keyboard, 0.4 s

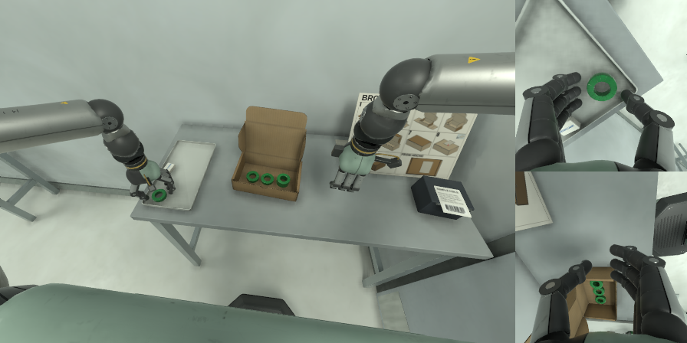R 246 462 347, 3 99 14, -24 14 -96, 27, tips 0 -23 145, 23 22 146, 0 21 146, -23 21 147. L -352 584 377, -1 100 -1, -83 -1 -56, 60, tips 0 40 144, 23 -38 146, 0 -38 147, -23 -37 146. Base. Camera 618, 0 78 62, 100 0 0

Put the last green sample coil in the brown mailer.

L> f12 x1 thumb 0 -1 0 middle 0 2 1
